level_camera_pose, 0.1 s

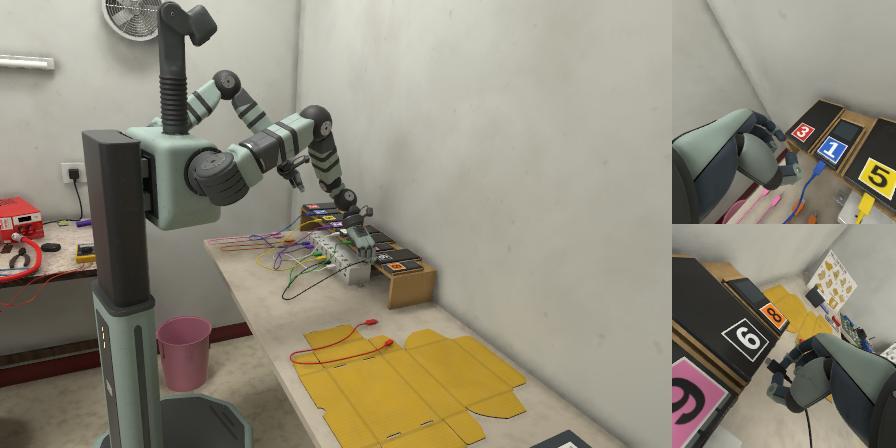R 133 541 1196, 12 99 1, 45 -4 -89, 3, tips 15 27 91, 15 48 92, 6 38 53, -8 36 47. L -89 445 1603, 49 87 6, 12 0 -99, 11, tips 14 -23 90, 15 -56 92, 5 -36 62, -8 -34 55. Base. Camera 647, 3 33 94, 100 -8 0
R533635549512599501545496411003t500500500i500500500m500500500r500500500 L478611651549587506512500401011t500500500i500500500m500500500r500500500 B500500500

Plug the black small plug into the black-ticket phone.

R533636549512599501545496411000t501510496i502490494
